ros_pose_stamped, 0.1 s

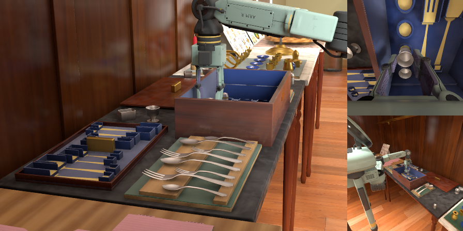R 698 282 861, 0 0 -100, -100 -6 0, 38. Base. Camera 279 1524 1197, 37 -88 -28, -92 -38 -2
pose: {position: {x: 0.6983, y: 0.2819, z: 0.8609}, orientation: {x: -0.730, y: 0.684, z: 0.001, w: 0.000}}
gripper: {position: 0.0381}
base: {forward: 0.0000, left: 0.0000, turn_left: 0.000}

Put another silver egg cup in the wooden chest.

pose: {position: {x: 0.6983, y: 0.2809, z: 0.8589}, orientation: {x: -0.730, y: 0.684, z: 0.000, w: 0.000}}
gripper: {position: 0.0334}
